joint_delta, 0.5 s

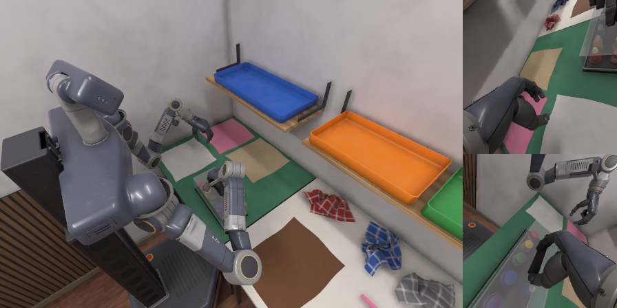R joints 52 55 -84 114 81 -77 -36, 344 -57 107, 1 2 -100, -4 100 2, 58, tips 15 10 124, 23 77 125, 6 89 125, -10 43 56, -22 42 51. L joints 45 29 -26 107 47 -105 -37, 448 249 123, 0 -1 -100, -74 67 0, 34, tips 15 -22 124, 24 -71 126, 6 -71 125, -10 -40 66, -22 -39 59. Torso joints 521. Base. Camera 80 -634 915, 37 62 -69, 82 -56 -6

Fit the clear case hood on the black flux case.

R498502503500501496503507t500496500i500504500m500504500r500500500l500500500 L500501500500501499501499t500500500i500500500m500500500r500500500l501500500 B500500500
